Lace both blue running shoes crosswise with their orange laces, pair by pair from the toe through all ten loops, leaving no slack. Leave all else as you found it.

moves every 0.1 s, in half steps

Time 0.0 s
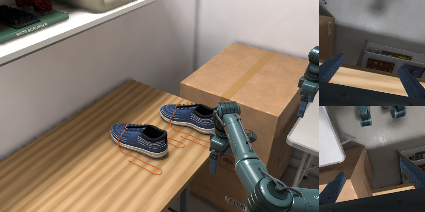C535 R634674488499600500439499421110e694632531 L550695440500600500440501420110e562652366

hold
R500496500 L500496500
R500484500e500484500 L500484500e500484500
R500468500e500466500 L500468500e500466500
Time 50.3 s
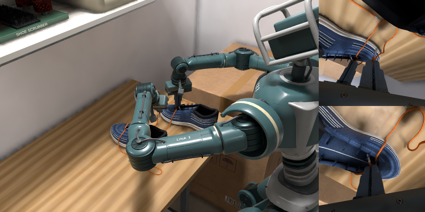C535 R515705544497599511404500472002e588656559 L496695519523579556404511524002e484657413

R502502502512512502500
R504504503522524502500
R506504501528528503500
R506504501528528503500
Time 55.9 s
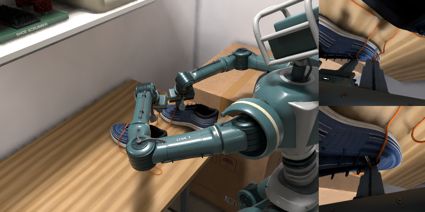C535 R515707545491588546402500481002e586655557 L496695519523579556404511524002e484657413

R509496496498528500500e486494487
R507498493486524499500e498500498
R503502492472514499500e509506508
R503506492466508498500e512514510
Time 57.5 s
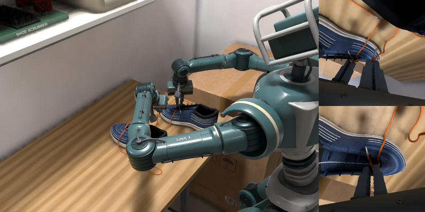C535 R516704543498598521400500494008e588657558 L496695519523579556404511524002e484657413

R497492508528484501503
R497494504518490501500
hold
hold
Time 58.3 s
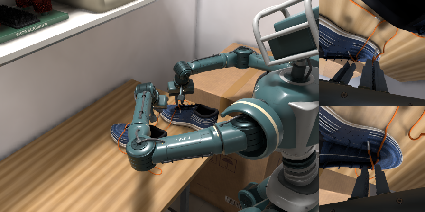C535 R517702546494595531402500482014e588654558 L496695519523579556404511524002e484657413

R516476544498458500500 L502500509494484497500
R519482552498446500500e558484547 L507500516487466494500
R522486559498440500500e563486546 L511502527480448488500
R524486557498440498500e562492540 L514502533476434485500
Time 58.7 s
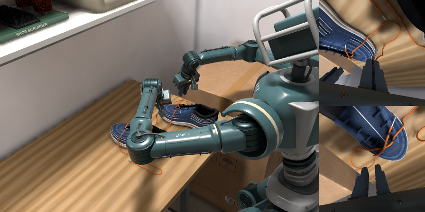C535 R521698557483595526417500445014e599651568 L498695523513584552402518494002e483656418

R522488555500440500500e564494536 L516502535474428485500
R521488551500440502500 L516504534472426485500
R518488544499440504500 L516502534472424485500
R515492537497440506500 L518502534472424485500
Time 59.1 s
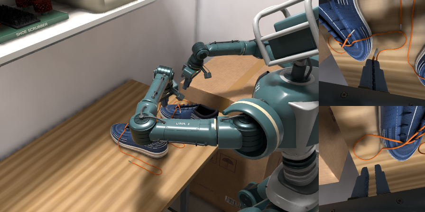C535 R525695567471595515448498414014e612651574 L502696531498593536422521440002e484652435

R513494529496440509500 L520502532472424485500
R510496522496442511500 L521502530474426485500e529484587
R508498514494442513500 L523500531474428485500e533480583
R504498509493442517500 L523500531474430485500
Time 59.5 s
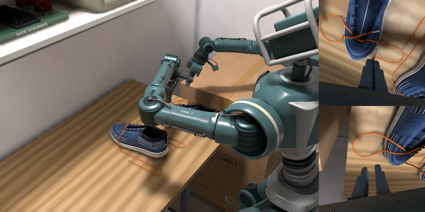C535 R527694571460591497490492401014e623653577 L506696537495599513467511406002e490649454

R505500505492442519500 L523504529478438486500
R505496505492444519500e522512502 L524506525484450489500
R508498503493444517500 L523514520489470494500
R508498503493442517500 L521520518494484497500
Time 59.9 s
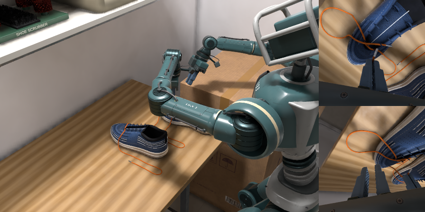C535 R529693572454585473532488406014e628657578 L511698542500600501498501400002e497648467

R509498504493442517500 L519524516
R508496503495446517500 L516520513
R506498501496466511500 L511512508
R502500500499486504500
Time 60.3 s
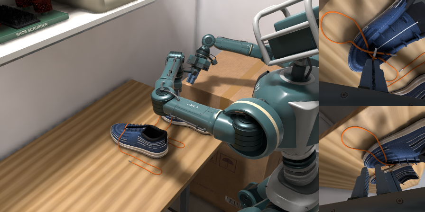C535 R530693573457579456561489421014e626661577 L514702545500600500500500400002e500650470

R500500500
hold
hold
hold
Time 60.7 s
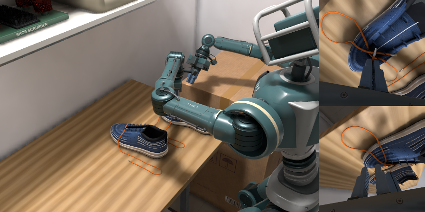C535 R530693573457579456561490421014e625661577 L514701545500600501500501400002e500650470

hold
hold
hold
hold
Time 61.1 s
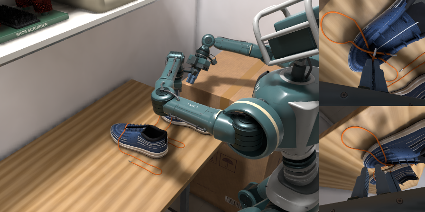C535 R530693573457579456561490421014e625661577 L514701545500600501500501400002e500650470

hold
hold
hold
hold
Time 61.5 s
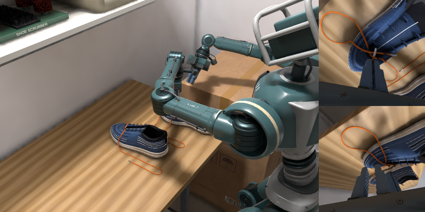C535 R530693573457579457561490421014e625661577 L514701545500600501500501400002e500650470

hold
hold
L500508502499496506500
L501514504498492512500
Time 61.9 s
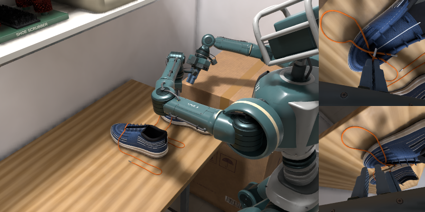C535 R530693573457579457561490421014e625661577 L514702545497600500502500400002e500650471

L501516506499492514500
L499514504499492514500
L500508502501494508500
hold
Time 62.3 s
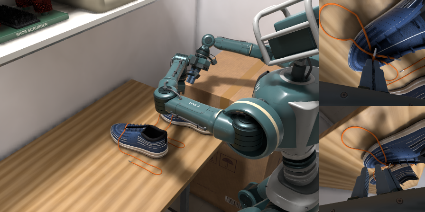C535 R530693573457579457561490421014e625661577 L514705546490599500507500400002e502651473

hold
hold
hold
hold
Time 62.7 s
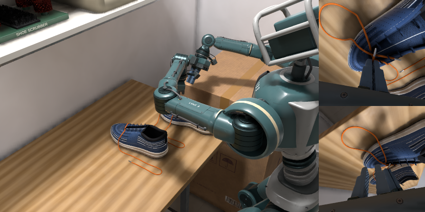C535 R530693573457579457561490421014e625661577 L514705546490599500507500400002e502651472

hold
L502504498
L505508497498502502500
L507506495
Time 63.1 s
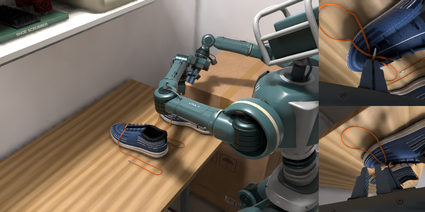C535 R530693573457579457561490421014e625661577 L515706545489599499506500400002e502651472

L509502496
L509502498
L508502499
L506502501
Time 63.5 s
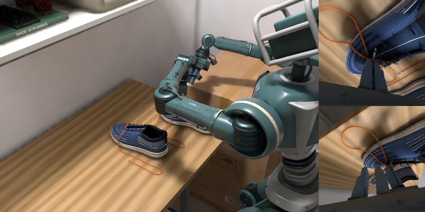C535 R530693573457579457561490421014e625661577 L517706545489599499506499400002e502651473

L502502500500498500500
L500502498498486510500
L499504496496476522500
L501504494493470529500
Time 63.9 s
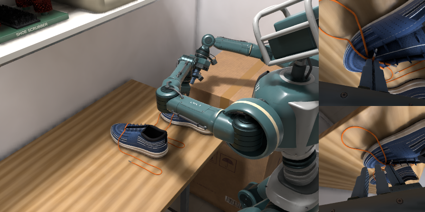C535 R530693573457579457561490421014e625661577 L517707544480598495518499402002e504651474

L503504494493470529500
L503502494493470527500
L505502495493472525500
L507502497497482518500
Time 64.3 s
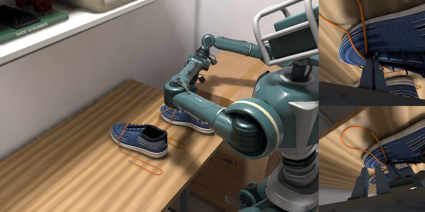C535 R530693573457579457561490421014e625661577 L518708543463592484539499408002e511651481

L510500500499494504500
L508502501504498491500
L506502501508498481500e482500487
L504504501511498476500
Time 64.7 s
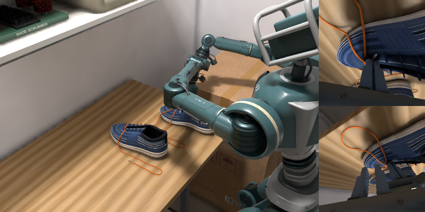C535 R530693573457579457561490421014e625661577 L519708543471595486541499409002e510651480

L506502501513500474500
L504504499509500483500
L502502500503500492500
hold
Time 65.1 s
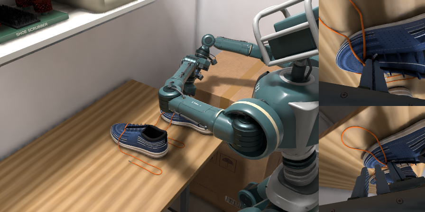C535 R530693573457579457561490421014e625661577 L520708543481598492541500409002e506652476

L500500500
hold
hold
hold
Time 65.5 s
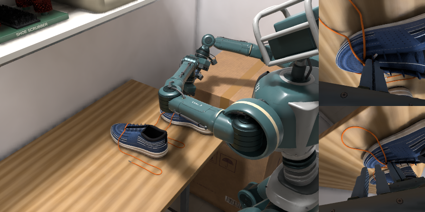C535 R530693573457579457561490421014e625661577 L520708543481598491541500409002e506652476

hold
hold
hold
hold
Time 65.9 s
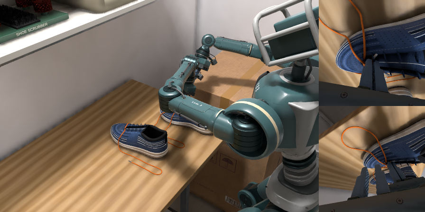C535 R530693573457579457561490421014e625661577 L520708543481598491541500409002e506652476

hold
hold
hold
L500500500500500500510
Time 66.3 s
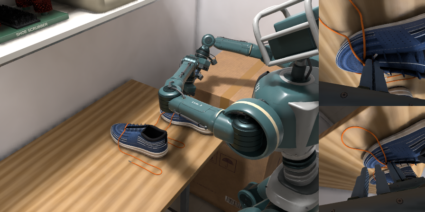C535 R530693573457579457561490421014e625661577 L520708543481598491541500409002e506652476

L500500500500500500506
hold
L500492500500502502500
L498482500497504504500
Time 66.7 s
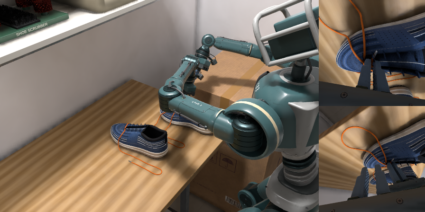C535 R530693573457579457561490421014e625661577 L520707543480598491540500408006e506652477

L492480501496512511500
L488484500495520517505
L490490500495518513500
hold
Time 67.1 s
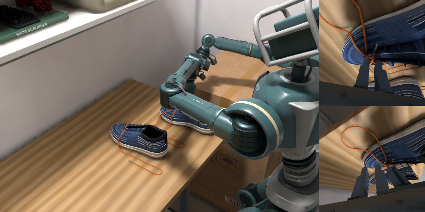C535 R530693573457579457561490421014e625661577 L518704543470595491530500404011e507649478

hold
hold
hold
hold
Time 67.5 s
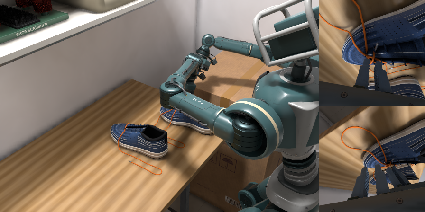C535 R530693573457579457561490421014e625661577 L517704543470595491530500404011e507649478

hold
hold
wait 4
L496508497497494508503
L493514495495488513500
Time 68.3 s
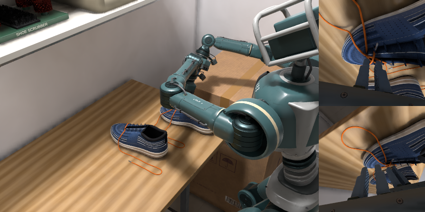C535 R530693573457579457561490421014e625661577 L517705543469594490531500405014e508649478

L495516495496490509495
L498512498
hold
L500502500
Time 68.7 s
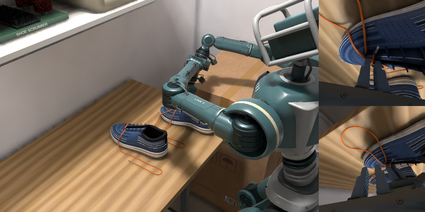C535 R530693573457579457561490421014e625661577 L517707543465593487535500406009e509650479

L500500500500500500495
hold
hold
hold
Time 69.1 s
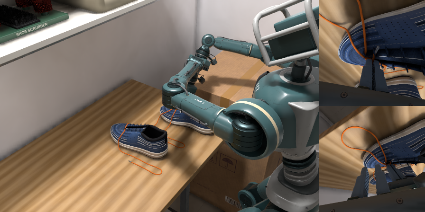C535 R530693573457579457561490421014e625661577 L517707543465593487535500406003e509650479

hold
hold
hold
hold
hold
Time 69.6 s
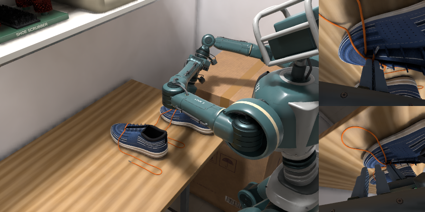C535 R530693573457579457561490421014e625661577 L517707543465593487535500406003e509650479

hold
hold
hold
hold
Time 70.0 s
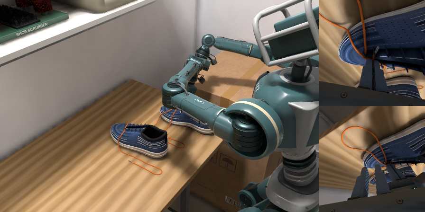C535 R530693573457579457561490421014e625661577 L517707543465593487535500406003e509650479

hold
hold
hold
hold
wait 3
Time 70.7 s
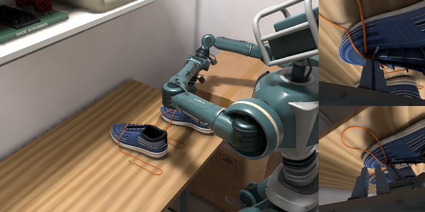C535 R530693573457579457561490421014e625661577 L517707543465593487535500406003e509650479

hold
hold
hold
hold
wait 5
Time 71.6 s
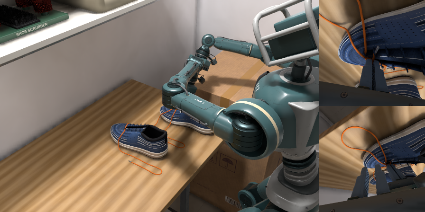C535 R530693573457579457561490421014e625661577 L517707543465593487535500406003e509650479

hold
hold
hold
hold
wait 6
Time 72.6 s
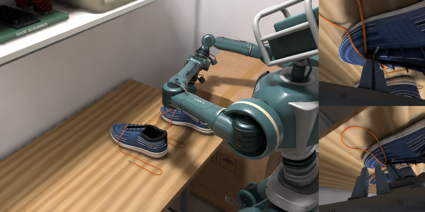C535 R530693573457579457561490421014e625661577 L517707543465593487535500406003e509650479

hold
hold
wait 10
L502498500500502500500
L504496503
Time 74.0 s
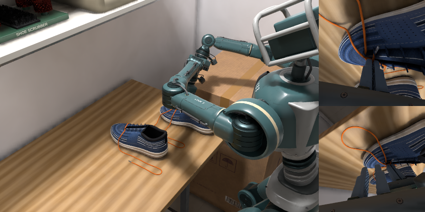C535 R530693573457579457561490421014e625661577 L517707543465593487535500406003e509650479

L508496503500498498500
L511500504503496494500
L513502505503496492500
L512502502503496494500
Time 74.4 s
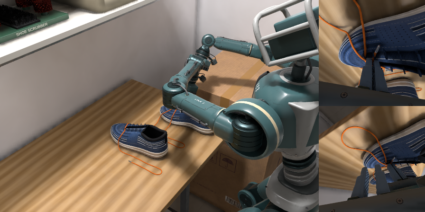C535 R530693573457579457561490421014e625661577 L519707543469594488537500407002e509651480

L508502501
L502500500500498498506
L500500500
L500498500
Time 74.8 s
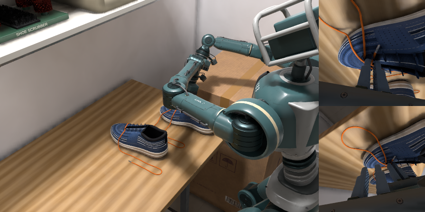C535 R530693573457579457561490421014e625661577 L520707544470595488538500408007e509651480

L500492500
L498484500500504500500
L492486499500510498500e491482494
L486492499501516496504e484486485
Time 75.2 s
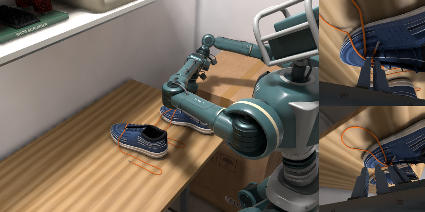C535 R530693573457579457561490421014e625661577 L519705543470595489535500406007e508649479

L490496500500512498500
hold
hold
hold
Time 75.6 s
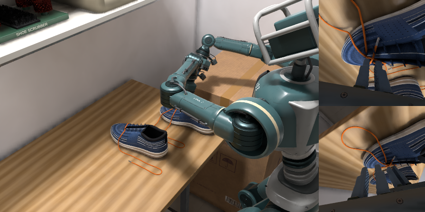C535 R530693573457579457561490421014e625660577 L518704543471595490530500405011e507648478

hold
hold
hold
hold
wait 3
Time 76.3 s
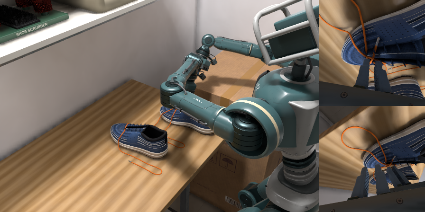C535 R530693573457579457561490421014e625660577 L518704543471595490530500405011e507648478

L496490499504518499540
L494482497508538499540
L493486495511556498540
L493498495513566498537
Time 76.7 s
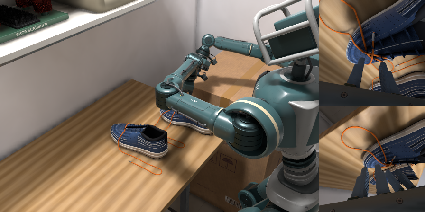C535 R530693573457579457561490421014e625660577 L517702543470595503506504400034e502647473

L491502494515572497500
L493502493515572497500e456502439
L495500493513572498500e461500438
R500500498500500500540e502500500 L497500493513574498500
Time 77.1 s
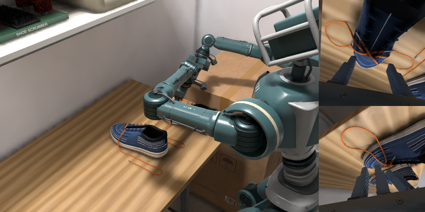C535 R530693573457579457561490421014e625661577 L516702541480594527454515412062e492648459

R499500494499498496540e494492499 L498502491513572496500
R497504485499494492540 L498502487511572494500
R494514468497486481540 L501504486508574491500
R492518454497478473540 L501502486505574487500
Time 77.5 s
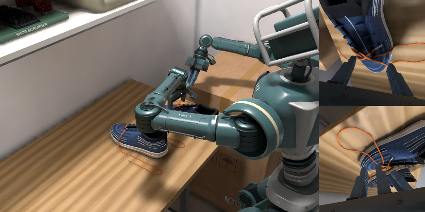C535 R530694570465581454564485425021e621660576 L515702539503592540417524450062e487651446

R491518448498476469540 L501502486505572487500
R491518448498476469532 L501502482505574487500
R491518451497478471500 L502500480505574487500
R492518454497480473500 L502500480503574486500
